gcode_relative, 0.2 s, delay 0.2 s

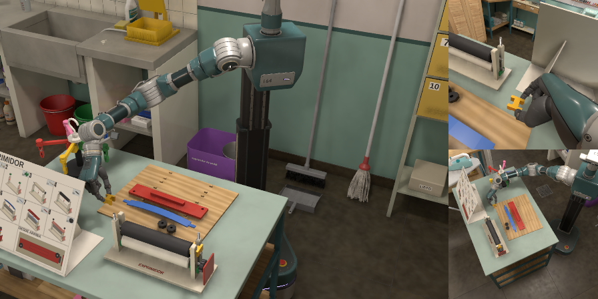R 346 -656 105, 24 34 -91, 83 -56 0, 13, tips 15 28 124, 15 66 125, 7 45 62, -10 42 56, -22 42 51. Base. Camera 1717 -585 1171, -81 20 -55, 23 97 2

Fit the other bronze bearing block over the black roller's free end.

G91 G1 X16.0 Y3.3 Z13.1 A-0.1 B-0.4 C-7.7 S0.0
